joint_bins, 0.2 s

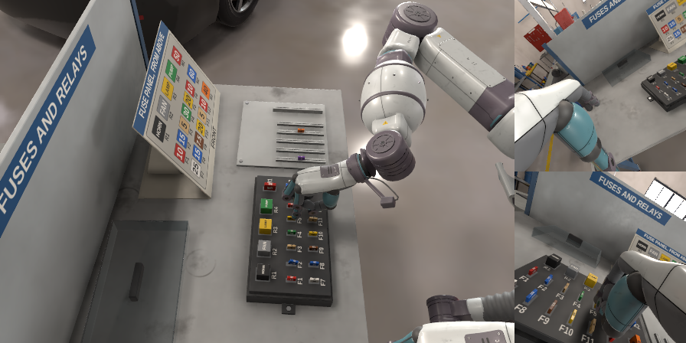R joints 139 60 -99 141 40 -77 91, 654 -147 75, 31 8 -95, 95 -3 31, 0, tips 30 54 100, 26 59 153, 8 54 93. L joints 151 70 -67 136 -84 101 -114, 502 248 288, 0 0 -100, -100 0 0, 119, tips 22 14 152, 30 -130 154, 6 -130 154. Torso joints 280. Camera 740 411 905, 1 -63 -77, -100 -4 1

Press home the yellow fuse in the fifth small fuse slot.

122 127 126 128 121 129 130 0 128 128 128 129 129 128 128 128 128 127 128 128 128 127 128 127 255 128 128 128 128 128 128 128 128 128 128
